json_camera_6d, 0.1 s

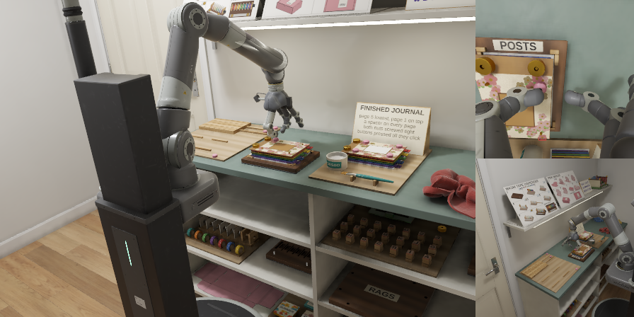R 163 -97 1643, 11 92 37, 63 -35 70, 30, tips 0 -28 158, 30 116 164, 0 25 160, -30 116 164. Base. Camera 1435, -11 -92 -37
{"arm": {"position": [0.163, -0.097, 1.643], "rotation": [-0.773, -0.156, 0.615, 0.625, -0.352, 0.697], "gripper": 0.030, "thumb": [0.000, -0.028, 0.158], "index": [0.030, 0.116, 0.164], "middle": [0.000, 0.025, 0.160], "ring": [-0.030, 0.116, 0.164]}, "base": [0.000, 0.000, 0.000]}

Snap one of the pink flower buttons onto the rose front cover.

{"arm": {"position": [0.165, -0.093, 1.646], "rotation": [-0.773, -0.156, 0.614, 0.624, -0.354, 0.696], "gripper": 0.031, "thumb": [0.000, -0.029, 0.158], "index": [0.030, 0.124, 0.157], "middle": [0.000, 0.026, 0.160], "ring": [-0.030, 0.123, 0.159]}, "base": [0.000, 0.000, 0.000]}
